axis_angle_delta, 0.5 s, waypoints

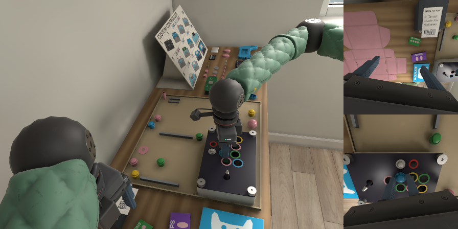R 685 -3 872, 0 0 -100, 50 -87 0, 29. L 742 394 1043, 0 0 -100, 0 -100 0, 110. Base. Camera 514 461 1447, 46 -61 -65, -84 -52 -11

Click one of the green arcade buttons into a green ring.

right position: 0.2 -0.1 1.1; rotation: 0.27 -0.96 -0.03 0.6; gripper: 3.2
left position: 0.0 0.0 -0.1; rotation: 0.02 1.00 -0.07 0.1
base: 0.0 0.0 0.0
